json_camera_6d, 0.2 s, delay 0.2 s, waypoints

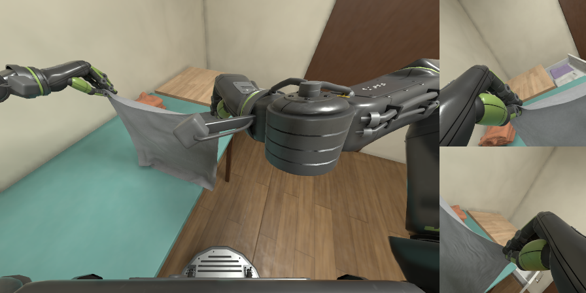R -6 -78 335, -28 18 94, -17 -98 14, 0, tips 13 44 124, 22 48 125, 4 48 126, -12 47 122, -28 49 109. L -335 -168 449, 34 21 92, -26 96 -13, 0, tips 14 -40 125, 22 -50 126, 5 -51 126, -13 -47 121, -27 -49 110. Base. Head 0 48. Camera 1365, 0 -67 -74
{"right": {"position": [-0.006, -0.078, 0.335], "rotation": [-0.947, 0.118, -0.299, -0.166, -0.977, 0.138], "gripper": 0.000, "thumb": [0.013, 0.044, 0.124], "index": [0.022, 0.048, 0.125], "middle": [0.004, 0.048, 0.126], "ring": [-0.012, 0.047, 0.122], "little": [-0.028, 0.049, 0.109]}, "left": {"position": [-0.335, -0.168, 0.449], "rotation": [0.905, 0.199, -0.377, -0.263, 0.957, -0.126], "gripper": 0.000, "thumb": [0.014, -0.040, 0.125], "index": [0.022, -0.050, 0.126], "middle": [0.005, -0.051, 0.126], "ring": [-0.013, -0.047, 0.121], "little": [-0.027, -0.049, 0.110]}, "base": [0.000, 0.000, 0.000], "head": [0.001, 0.837]}

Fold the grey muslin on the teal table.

{"right": {"position": [0.002, -0.084, 0.363], "rotation": [-0.945, 0.118, -0.306, -0.171, -0.974, 0.151], "gripper": 0.000, "thumb": [0.017, 0.061, 0.117], "index": [0.020, 0.037, 0.121], "middle": [0.005, 0.042, 0.122], "ring": [-0.012, 0.048, 0.122], "little": [-0.028, 0.050, 0.109]}, "left": {"position": [-0.327, -0.173, 0.477], "rotation": [0.905, 0.197, -0.376, -0.265, 0.954, -0.138], "gripper": 0.000, "thumb": [0.017, -0.060, 0.117], "index": [0.020, -0.038, 0.121], "middle": [0.004, -0.045, 0.123], "ring": [-0.013, -0.047, 0.121], "little": [-0.028, -0.049, 0.110]}, "base": [0.000, 0.000, -0.001], "head": [0.002, 0.837]}
